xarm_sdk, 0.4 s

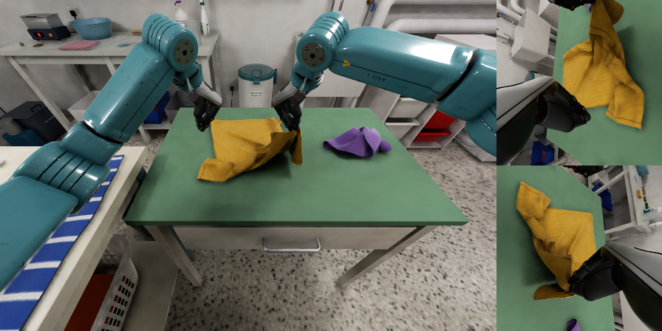R 623 -122 985, 0 -38 -93, 75 62 -25, 0, tips 14 41 124, 22 50 126, 4 47 125. L 623 129 985, 0 38 -93, -74 62 25, 0, tips 13 -48 123, 22 -47 124, 4 -50 125. Base. Head 0 46. Camera 183 0 1282, 70 0 -72, 0 -100 0
right.set_servo_cartesian([623.1, -122.5, 985.2, -165.0, 16.3, 134.0])
right.set_gripper_position(0)
right.move_thumb(14.2, 40.7, 124.1)
right.move_index(21.6, 50.4, 125.7)
right.move_middle(3.8, 47.1, 124.5)
left.set_servo_cartesian([623.1, 129.5, 984.9, 164.8, 16.3, -134.2])
left.set_gripper_position(0)
left.move_thumb(12.6, -47.6, 122.6)
left.move_index(21.7, -46.7, 124.4)
left.move_middle(3.7, -50.1, 125.0)
base.move(0.0, 0.0, 0.0)
head.move(0.0, 45.7)

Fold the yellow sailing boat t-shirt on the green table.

right.set_gripper_position(1)
right.move_thumb(19.0, 69.1, 110.1)
right.move_index(18.8, 30.2, 115.9)
right.move_middle(4.8, 40.0, 120.4)
left.set_servo_cartesian([623.1, 129.6, 984.8, 164.8, 16.3, -134.1])
left.set_gripper_position(4)
left.move_thumb(15.3, -48.8, 121.9)
left.move_index(21.0, -47.1, 123.9)
left.move_middle(4.0, -48.8, 124.7)
base.move(0.3, 0.0, 0.0)
